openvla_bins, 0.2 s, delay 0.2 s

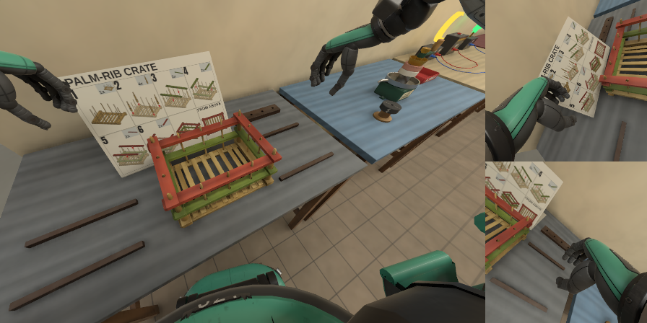R 214 -199 422, -3 62 78, -55 -66 51, 40, tips 15 19 124, 21 74 125, 4 75 126, -13 75 122, -27 76 110. L -372 -95 321, -3 61 79, -23 76 -60, 40, tips 15 -20 125, 21 -74 126, 4 -74 125, -12 -75 122, -28 -77 109. Base. Head -14 44. Camera 465, 3 -62 -78

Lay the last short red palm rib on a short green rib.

128 128 128 128 128 128 106 128 128 128 128 128 128 128 128 128 128 128 128 128 128 128 115 129 124 128 124 122 105 128 128 128 128 128 128 128 128 128 128 128 128 128 128 128 128 128 128 128 128
